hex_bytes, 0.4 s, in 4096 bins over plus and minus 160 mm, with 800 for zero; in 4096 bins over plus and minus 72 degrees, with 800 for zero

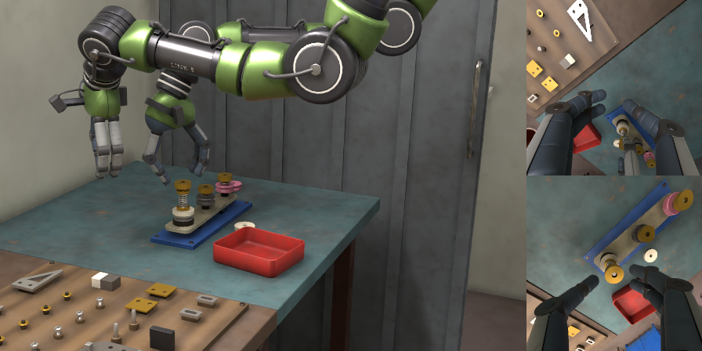R -141 429 1379, 15 98 9, 85 -17 50, 42, tips 0 -30 145, 12 29 146, -12 29 147. L -260 390 1278, 0 100 0, -42 0 91, 23, tips 0 20 145, 12 -19 146, -12 -19 146. Base. Camera 560, 1 30 95, 100 -2 0

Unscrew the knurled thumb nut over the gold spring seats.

8077EB8AD800800800AA2800800800800800800800800800800800800800800800D0E800800800800800800800800800800800800
